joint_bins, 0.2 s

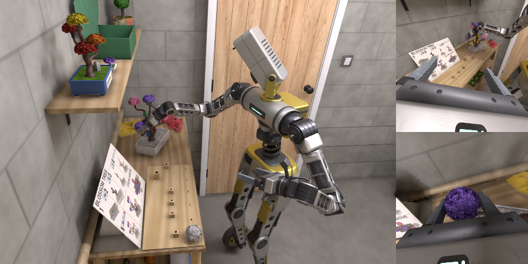R joints 9 46 1 101 21 -60 -148, 537 -481 223, 75 -31 -59, -37 -93 1, 70. L joints -10 40 41 122 -58 86 -67, 327 274 384, 35 -92 -19, -91 -28 -31, 110. Torso joints 476. Base. Camera 861 902 1034, -39 -77 -51, -90 43 3

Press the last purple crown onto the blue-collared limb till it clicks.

127 128 128 124 128 133 127 140 128 128 128 128 128 128 128 255 128 128 128 128
